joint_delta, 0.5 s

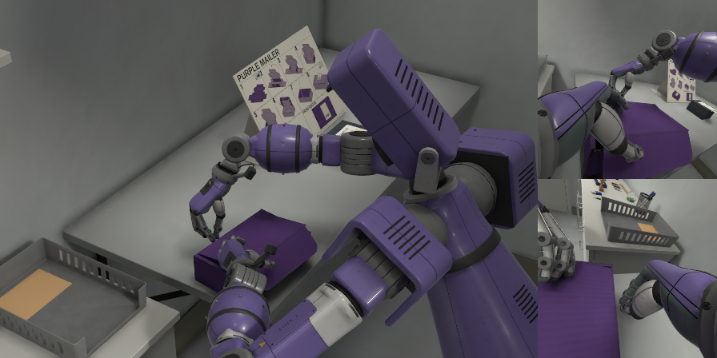R joints 107 6 -75 43 94 -66 -28, 630 41 74, -21 0 -98, 47 87 -10, 0, tips 14 42 124, 21 52 126, 4 51 125, -12 51 121. L joints 58 63 -52 126 31 -22 90, 473 71 112, 9 -82 -57, -99 -1 -15, 73, tips 15 -2 124, 21 -90 125, 4 -91 125, -14 -105 122. Torso joints 374. Base. Camera -507 1188 1273, 54 -64 -54, -77 -64 0

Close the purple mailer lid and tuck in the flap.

R540538491539528469518513t500491500i500509499m500510500r500510500 L525511500519527480503499t500500500i500499500m500500500r501502500 T501 B500500500
